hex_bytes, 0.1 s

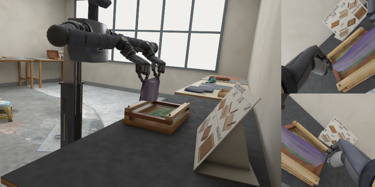R 26 129 1060, 14 99 -7, 93 -16 -33, 0, tips 15 39 123, 20 53 125, 7 45 63, -10 43 56, -22 41 51. L 122 129 1256, 14 99 -7, -83 16 54, 0, tips 14 -30 124, 18 -44 123, 6 -45 63, -10 -43 56, -22 -42 51. Base. Camera 1160, 1 19 98, 100 -8 0

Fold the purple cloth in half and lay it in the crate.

8097D78967C6803800FFF80080080080080080080080080080080080080080080080A82689083D7F77FFFFF800800800800800800800800800800800800800800800800800800
